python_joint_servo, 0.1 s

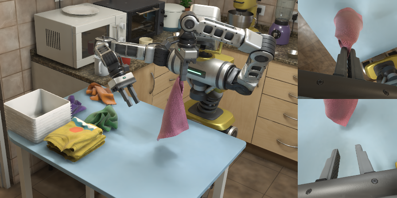R joints 96 62 -85 115 -58 62 -38, 398 -112 159, 4 69 -72, 100 -5 1, 32. L joints 144 24 -109 80 -43 104 14, 395 113 346, 0 0 -100, -63 -78 0, 4. Torso joints 394. Base. Camera 1507 774 906, -72 -52 -46, -61 79 6
right.servo_j([1.673, 1.079, -1.479, 2.013, -1.009, 1.076, -0.660])
right.gripper.move(0.032)
left.servo_j([2.514, 0.418, -1.907, 1.390, -0.751, 1.821, 0.247])
left.gripper.move(0.004)
torso.move(0.394)
base.move(0.000, 0.000, 0.000)

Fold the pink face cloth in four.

right.servo_j([1.612, 1.117, -1.458, 2.062, -0.972, 0.967, -0.695])
left.servo_j([2.529, 0.407, -1.932, 1.382, -0.735, 1.813, 0.373])
left.gripper.move(0.000)
